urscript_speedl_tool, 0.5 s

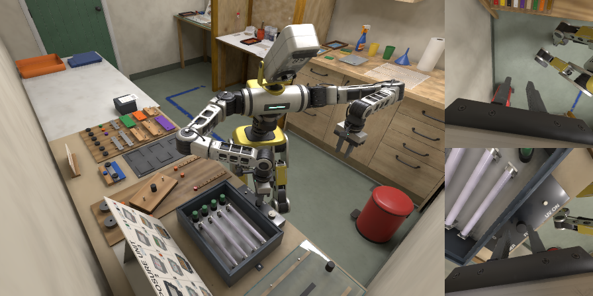R 154 801 656, 0 100 0, -7 0 100, 34. L 512 686 810, 0 100 0, -52 0 85, 32. Base. Camera 888, 1 64 77, 100 -1 0

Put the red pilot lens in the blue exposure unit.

speedl(in_tool([0.027, -0.030, -0.152, 0.00, 0.00, 0.00]), a=5) # right
rq_move(176) # right
speedl(in_tool([0.000, 0.000, 0.000, 0.00, 0.00, 0.00]), a=5) # left
rq_move(180) # left
set_base([0.000, 0.000, 0.000])
